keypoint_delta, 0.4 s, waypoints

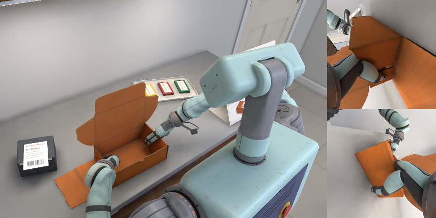R 47 841 815, -40 90 16, -72 -20 -67, 39, tips 14 16 104, 17 72 105, 4 64 105. L -133 839 686, -55 64 54, -71 0 -71, 0, tips 8 -30 104, 18 -39 104, 4 -40 104. Base. Camera 1669, 7 63 77, 99 -10 0

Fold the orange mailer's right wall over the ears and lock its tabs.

R500494500495497500502500506t500500500i500492500m500499500 L499503500496499499503499505t507466481i498517490m500513491 B500500500
